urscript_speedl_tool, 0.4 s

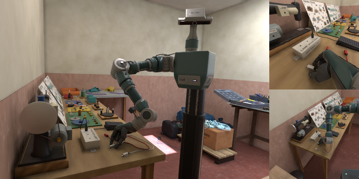R -84 368 778, -43 80 -41, -69 1 73, 13, tips 16 27 125, 15 67 125, 6 44 74, -10 40 66, -21 39 60. Base. Camera 1203, 1 12 99, 100 -4 0

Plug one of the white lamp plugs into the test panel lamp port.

speedl(in_tool([0.003, -0.001, -0.002, 0.00, 0.00, 0.00]), a=5)
rq_move(252)
set_thumb([0.002, 0.011, 0.000])
set_index([0.003, -0.014, 0.001])
set_middle([0.000, 0.000, 0.000])
set_ring([0.000, 0.000, 0.000])
set_little([0.000, 0.000, 0.000])
set_base([0.000, 0.000, 0.000])
